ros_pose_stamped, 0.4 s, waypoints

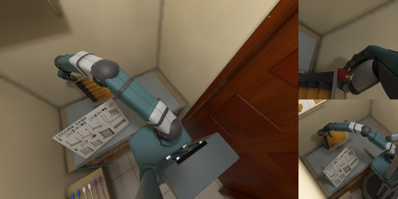R 711 382 1144, 31 -20 -93, 54 84 0, 25, tips 15 27 124, 21 68 126, 4 67 125. Base. Camera -1 140 1695, 45 -25 -86, -49 -87 0
pose: {position: {x: 0.7111, y: 0.3815, z: 1.1443}, orientation: {x: 0.278, y: 0.942, z: -0.055, w: 0.181}}
gripper: {position: 0.0253}
thumb: {thumb_x: 0.0151, thumb_y: 0.0269, thumb_z: 0.1242}
index: {index_x: 0.0210, index_y: 0.0678, index_z: 0.1255}
middle: {middle_x: 0.0038, middle_y: 0.0667, middle_z: 0.1254}
base: {forward: 0.0000, left: 0.0000, turn_left: 0.000}

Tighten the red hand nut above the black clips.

pose: {position: {x: 0.7122, y: 0.3804, z: 1.1445}, orientation: {x: 0.367, y: 0.923, z: -0.039, w: 0.107}}
gripper: {position: 0.0083}
thumb: {thumb_x: 0.0169, thumb_y: 0.0496, thumb_z: 0.1167}
index: {index_x: 0.0208, index_y: 0.0506, index_z: 0.1204}
middle: {middle_x: 0.0042, middle_y: 0.0581, middle_z: 0.1219}
